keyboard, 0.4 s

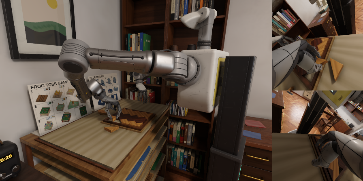R 65 345 1169, 0 100 -3, 32 -3 -95, 53, tips 13 16 134, 26 86 135, 7 86 135, -11 44 71. L -140 364 862, 3 100 1, -93 4 -37, 20, tips 16 -33 134, 26 -69 135, 7 -69 135, -11 -47 60. Base. Camera 449, 0 22 98, 100 -1 0

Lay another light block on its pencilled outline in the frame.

R> d12 r2 w8 L> d4 w101 e23 x15
